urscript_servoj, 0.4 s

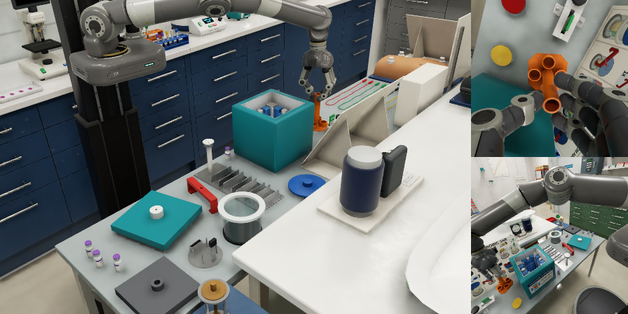R joints -41 75 44 49 -71 79 26, 462 635 202, 4 2 -100, 88 48 5, 18, tips 0 -19 175, 30 14 176, 0 22 179, -30 14 176. Torso joints 918. Camera 1503 -564 868, -68 52 -52, 62 78 -4
servoj([-0.7142, 1.3146, 0.7766, 0.8639, -1.2437, 1.3840, 0.4459])
rq_move(225)
set_thumb([0.000, -0.019, 0.175])
set_index([0.030, 0.014, 0.176])
set_middle([0.000, 0.022, 0.179])
set_ring([-0.030, 0.014, 0.176])
set_torso([0.918])

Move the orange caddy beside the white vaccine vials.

servoj([-0.7256, 1.1803, 0.7604, 0.8480, -1.2008, 1.5345, 0.3497])
rq_move(251)
set_thumb([0.000, 0.001, 0.166])
set_index([0.030, 0.007, 0.173])
set_middle([0.000, 0.002, 0.171])
set_ring([-0.030, 0.007, 0.173])
